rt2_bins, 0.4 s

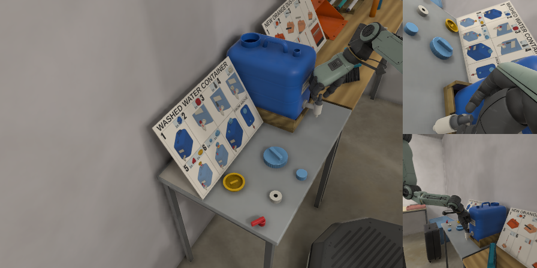R 487 -84 130, 23 -6 -97, 38 92 3, 11, tips 19 35 148, 21 78 150, 8 52 89, -13 48 79. Camera -21 787 935, 59 -38 -71, -62 -77 -10

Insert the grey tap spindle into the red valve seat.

0 129 128 129 132 150 124 248 128 132 128 128 125 128 128 128 128 128 128 129
